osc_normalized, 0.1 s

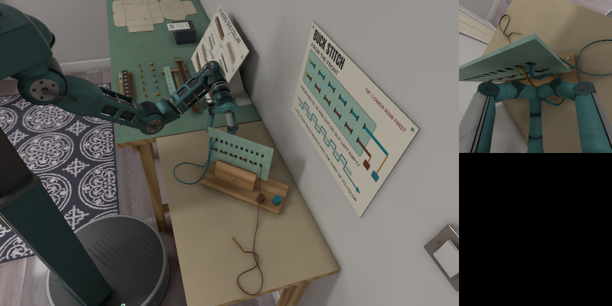R 402 -346 152, -48 -48 -73, 35 66 -66, 0, tips 0 -7 137, 9 5 137, -7 4 137. Base. Camera -194 -753 889, 56 37 -74, 59 -81 4

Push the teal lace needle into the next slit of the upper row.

[-0.019, -0.004, 0.011, -0.001, 0.020, 0.000, 1.00, 0.000, 0.000, 0.000, 0.000, 0.000, 0.000, 0.000, 0.000, 0.000, 0.000, 0.000, 0.000]
